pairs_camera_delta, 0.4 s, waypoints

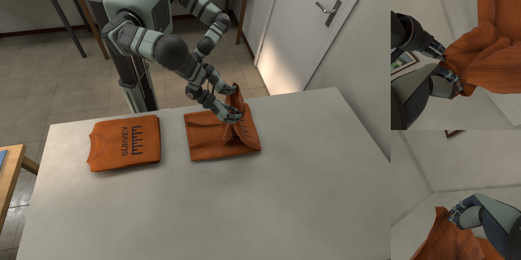R 174 -66 848, 91 9 41, 16 83 -53, 1, tips 13 34 103, 17 48 105, 2 47 105, -11 44 103. L 158 -177 923, 87 13 48, -17 -84 52, 0, tips 15 -38 102, 18 -51 106, 1 -47 105, -11 -42 102. Base. Camera 1701, -2 -54 -84

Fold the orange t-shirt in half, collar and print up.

R: position x=+26 y=-11 z=+7 rotation rx=-0.1 ry=-0.9 rz=-1.2 grip=-1 thumb thumb_x=+6 thumb_y=+35 thumb_z=-23 index index_x=-1 index_y=-24 index_z=-13 middle middle_x=+2 middle_y=-11 middle_z=-5 ring ring_x=+1 ring_y=-1 ring_z=-1 | L: position x=+23 y=-10 z=+6 rotation rx=-0.3 ry=-0.6 rz=-1.3 thumb thumb_x=+4 thumb_y=-31 thumb_z=-21 index index_x=-2 index_y=+26 index_z=-13 middle middle_x=+2 middle_y=+11 middle_z=-6 ring ring_x=+0 ring_y=+0 ring_z=+0 | base forward=-13 left=-7 turn_left=-1.2
